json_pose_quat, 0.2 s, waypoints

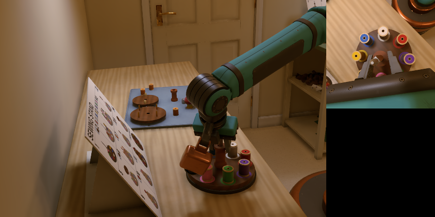R 666 -85 92, -38 -28 -88, -60 80 1, 35. Camera 1229 633 601, -44 -81 -39, -87 50 -6
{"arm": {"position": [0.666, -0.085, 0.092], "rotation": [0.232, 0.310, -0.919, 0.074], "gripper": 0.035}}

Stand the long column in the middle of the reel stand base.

{"arm": {"position": [0.666, -0.086, 0.087], "rotation": [0.231, 0.310, -0.919, 0.076], "gripper": 0.025}}
